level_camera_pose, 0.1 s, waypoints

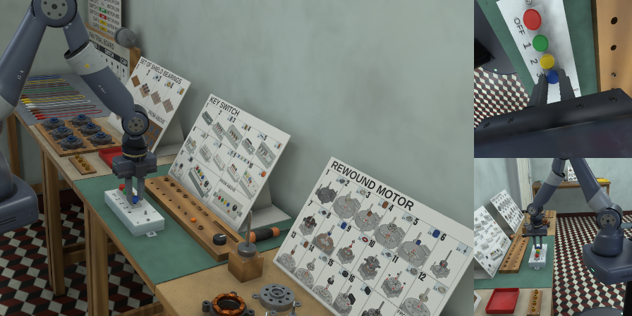R -231 683 1315, 0 100 0, 84 0 55, 21. Base. Camera 747, 3 38 92, 100 -8 0
R442671579500600500584500555021 B500500500

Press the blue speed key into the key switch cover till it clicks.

R442673579500600500584500554000 B500499500
